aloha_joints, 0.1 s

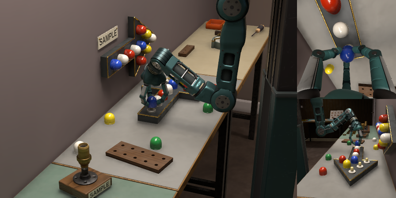R joints 12 -4 131 -42 -93 -137, 353 -159 83, 6 -19 -98, -33 92 -20, 34, tips 0 -22 151, 22 13 151, -24 14 151. Torso joints 694. Base. Camera 330 1646 887, 2 -91 -41, -100 -2 0
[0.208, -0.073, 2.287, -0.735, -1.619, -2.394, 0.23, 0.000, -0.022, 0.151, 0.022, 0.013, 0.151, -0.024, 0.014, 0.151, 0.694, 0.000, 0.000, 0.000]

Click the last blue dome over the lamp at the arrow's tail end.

[0.210, -0.092, 2.255, -0.734, -1.580, -2.359, 0.13, 0.000, 0.009, 0.134, -0.015, -0.008, 0.124, 0.014, -0.008, 0.124, 0.694, 0.000, 0.000, 0.000]
